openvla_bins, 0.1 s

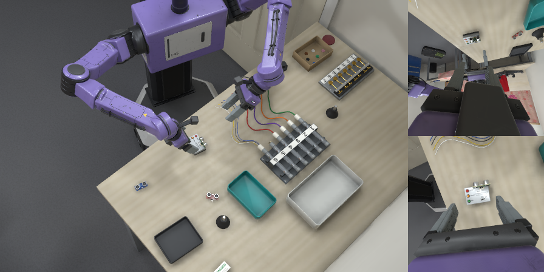R -59 14 1693, 37 22 90, 50 78 -39, 88. L 86 -84 1618, -64 59 49, 20 74 -64, 49. Base. Camera 1580, 3 -46 -89

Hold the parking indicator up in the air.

128 128 128 128 128 128 239 128 128 128 128 128 128 133 128 128 128
